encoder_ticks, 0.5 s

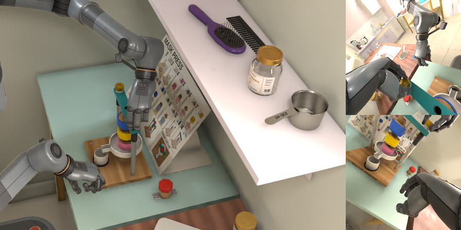R joints -24 56 -49 130 -25 -55 75, 311 -188 80, 0 0 -100, 100 0 0, 29, tips 16 24 123, 26 70 125, 6 69 124, -13 40 67. L joints 64 26 -62 91 94 -69 -47, 481 -116 250, 0 0 -100, 43 90 0, 18, tips 19 -28 123, 25 -64 125, 6 -60 124, -14 -43 56. Torso joints 762. Base. Camera 139 -1202 1350, 29 67 -68, 94 -32 8
1775,2685,1490,3525,1766,1421,2899,29,16,24,123,26,70,125,6,69,124,-13,40,67,2772,2346,1341,3089,3122,1265,1509,18,19,-28,123,25,-64,125,6,-60,124,-14,-43,56,762,0,0,2048

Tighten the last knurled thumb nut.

1775,2685,1490,3525,1764,1420,2899,29,17,25,123,26,70,125,6,70,124,-13,41,66,2748,2390,1319,3178,3011,1344,1725,24,20,-23,124,25,-66,125,6,-63,124,-13,-43,56,762,0,0,2048
